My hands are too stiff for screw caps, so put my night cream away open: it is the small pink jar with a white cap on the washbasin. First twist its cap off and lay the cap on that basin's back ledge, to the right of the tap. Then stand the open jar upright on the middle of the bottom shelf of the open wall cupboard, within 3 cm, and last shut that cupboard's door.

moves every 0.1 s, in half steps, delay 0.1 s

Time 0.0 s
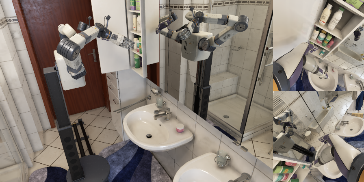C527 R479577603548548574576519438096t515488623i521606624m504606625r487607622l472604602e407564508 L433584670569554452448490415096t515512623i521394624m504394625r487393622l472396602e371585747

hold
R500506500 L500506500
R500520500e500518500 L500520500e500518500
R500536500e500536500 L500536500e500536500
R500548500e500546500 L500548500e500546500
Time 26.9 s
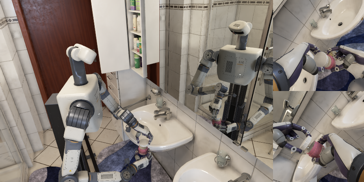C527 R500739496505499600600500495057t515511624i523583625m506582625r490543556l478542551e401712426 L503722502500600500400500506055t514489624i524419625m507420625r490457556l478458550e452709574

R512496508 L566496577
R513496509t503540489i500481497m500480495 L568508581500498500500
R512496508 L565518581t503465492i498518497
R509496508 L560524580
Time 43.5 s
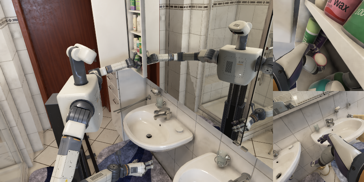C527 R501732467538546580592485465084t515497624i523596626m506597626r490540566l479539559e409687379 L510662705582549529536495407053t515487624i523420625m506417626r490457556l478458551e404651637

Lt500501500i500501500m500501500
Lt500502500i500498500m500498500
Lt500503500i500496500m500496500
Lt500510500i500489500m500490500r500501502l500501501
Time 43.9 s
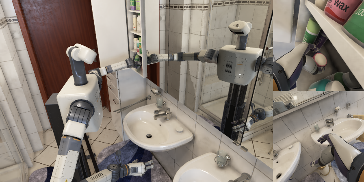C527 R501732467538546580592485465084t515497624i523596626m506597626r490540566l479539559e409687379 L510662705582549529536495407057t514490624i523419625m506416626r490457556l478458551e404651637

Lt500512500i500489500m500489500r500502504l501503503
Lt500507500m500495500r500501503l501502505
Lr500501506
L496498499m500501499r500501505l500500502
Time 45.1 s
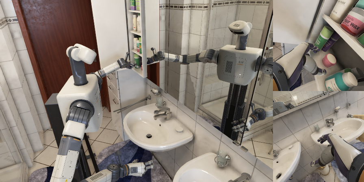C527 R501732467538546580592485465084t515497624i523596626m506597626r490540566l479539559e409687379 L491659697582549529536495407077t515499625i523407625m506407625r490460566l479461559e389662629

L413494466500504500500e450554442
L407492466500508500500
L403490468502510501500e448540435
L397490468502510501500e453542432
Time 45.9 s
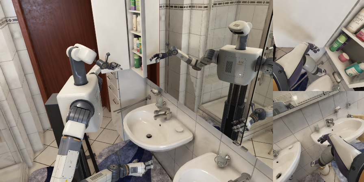C527 R501732467538546580592485465084t515497624i523596626m506597626r490540566l479539559e409687379 L451654683584549522527496404077t515499625i523407625m506407625r490460566l479461559e367679602

L400490471502510501500
L398488471503510500500e475512444
L398488471503512500500e491520455
L399490473500512500500e489512461
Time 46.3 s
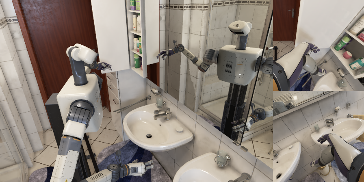C527 R501732467538546580592485465084t515497624i523596626m506597626r490540566l479539559e409687379 L428652676585550517520498402077t515499625i523407625m506407625r490460566l479461559e360682589

L399490475502510501500
L400490487502510501500
L398492507502512501500
L410492538500514500500
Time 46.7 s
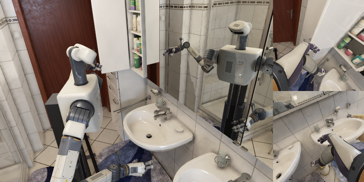C527 R501732467538546580592485465084t515497624i523596626m506597626r490540566l479539559e409687379 L407650671586550511513499401077t515499625i523407625m506407625r490460566l479461559e356683581

L429496571500514500500
L448500593500512500500
L460502600500510500500
L470500588500506503500
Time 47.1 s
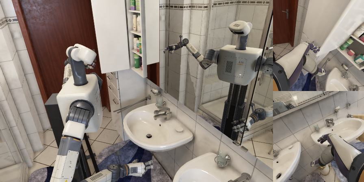C527 R501732467538546580592485465084t515497624i523596626m506597626r490540566l479539559e409687379 L390648683587549502502500400077t515499625i523407625m506407625r490460566l479461559e355674592

L480500562500504503500
L489500533
L497500513
hold
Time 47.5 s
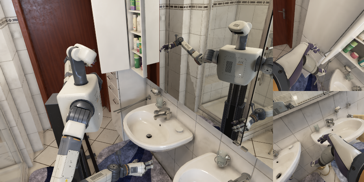C527 R501732467538546580592485465084t515497624i523596626m506597626r490540566l479539559e409687379 L385649697587550498498500400077t515499625i523407625m506407625r490460566l479461559e358665603

hold
L512502505e515512510
L528502511e527520518
L552500516e528518522
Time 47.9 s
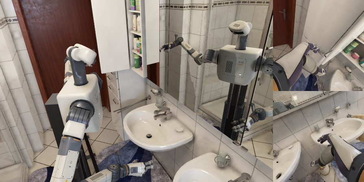C527 R501732467538546580592485465084t515497624i523596626m506597626r490540566l479539559e409687379 L386649698586550499499500400077t515499625i523407625m506407625r490460566l479461559e359665604

L569500521
L578500518501500498500
R500500500 L576498508
L559500478
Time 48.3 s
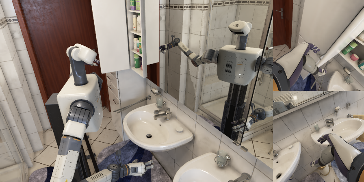C527 R501732467538546580592485465084t515497624i523596626m506597626r490540566l479539559e409687379 L400649702587550499498500400077t515499625i523407625m506407625r490460566l479461559e365669608

L545500449
L536500428
L540498418500502500500
L548498415500504500500i501503501
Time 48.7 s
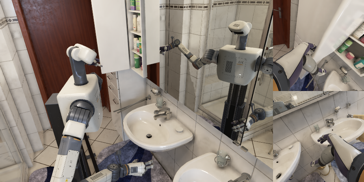C527 R501732467538546580592485465084t515497624i523596626m506597626r490540566l479539559e409687379 L410649693587550499499500400078t515499625i523405625m506407625r490460566l479461559e364676603

L556500418i501503500
L562500424500504500500
L566500431
L572500436500504500500
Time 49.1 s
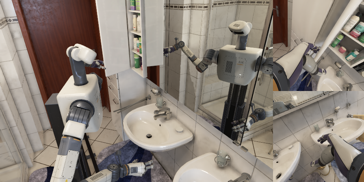C527 R501732467538546580592485465084t515497624i523596626m506597626r490540566l479539559e409687379 L422649675587550498498501400077t515499625i524408625m506407625r490460566l479461559e364683594

L577500440498504499500
L584500446
L588500455500504500500
L591500463
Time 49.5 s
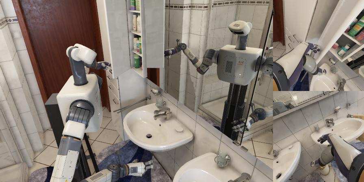C527 R501732467538546580592485465084t515497624i523596626m506597626r490540566l479539559e409687379 L438649662587550497496500400077t515499625i524408625m506407625r490460566l479461559e365687591

L595500471500504500500
L596500478i500501501
L597498487500504500500
L599500496
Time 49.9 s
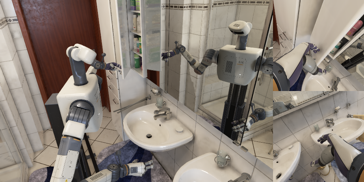C527 R501732467538546580592485465084t515497624i523596626m506597626r490540566l479539559e409687379 L458649655587550495494500400076t515499625i524408625m506407625r490460566l479461559e370687598

L597500502
L581500508e535476552
L564500509500502500500i500500499
L547500510
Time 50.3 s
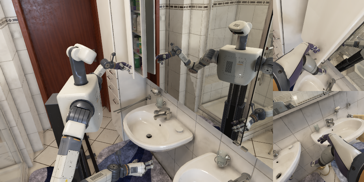C527 R501732467538546580592485465084t515497624i523596626m506597626r490540566l479539559e409687379 L478649655587550493492500400076t515499625i524408626m506407625r490460566l479461559e379683610

L540498509i500499500
L539500510
L538500512i500499500
L529500509
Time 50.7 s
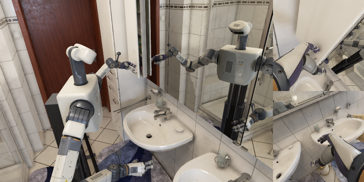C527 R501732467538546580592485465084t515497624i523596626m506597626r490540566l479539559e409687379 L488649657586550493491500400076t515499625i524408626m506407625r490460566l479461559e384680616

L519500506
hold
hold
L490502499
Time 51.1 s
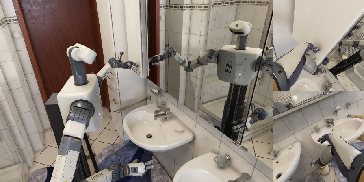C527 R501732467538546580592485465084t515497624i523596626m506597626r490540566l479539559e409687379 L492649659586550493491500400077t515499625i524407625m506407625r490460566l479461559e387678619

L479506497
L461512495e473512473
L449516495e462516464
L441518494
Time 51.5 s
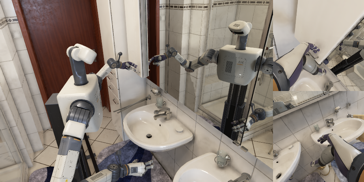C527 R501732467538546580592485465084t515497624i523596626m506597626r490540566l479539559e409687379 L488650658586550493492500400077t515499625i524407625m506407625r490460566l479461559e384680616

L440518493
L443518492
L446518492
L457516494
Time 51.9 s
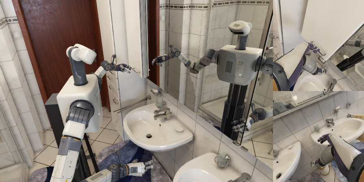C527 R501732467538546580592485465084t515497624i523596626m506597626r490540566l479539559e409687379 L475654657587550493492500400077t515499625i524407625m506407625r490460566l479461559e376685606

L473510497
L487504499
hold
hold
